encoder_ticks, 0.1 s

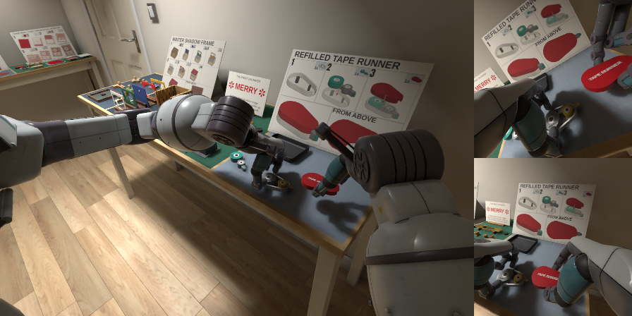R joints 81 42 -36 120 -119 76 -128, 707 -64 71, -11 48 -87, 98 22 0, 23, tips 22 28 153, 22 87 154, 9 55 79. L joints 98 39 -65 127 37 -108 85, 672 89 13, 0 0 -100, -96 -28 0, 26, tips 24 -26 134, 25 -90 135, 8 -54 93. Torso joints 291. Camera 298 -318 466, 46 69 -57, 80 -60 -7
2967,2521,1639,3408,694,2914,593,23,22,28,153,22,87,154,9,55,79,3162,2495,1309,3489,2473,819,3012,26,24,-26,134,25,-90,135,8,-54,93,291

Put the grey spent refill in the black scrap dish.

2967,2521,1639,3408,694,2914,593,8,25,57,145,27,58,146,9,55,78,3162,2495,1309,3489,2473,820,3012,19,24,-30,134,26,-86,135,8,-54,92,291
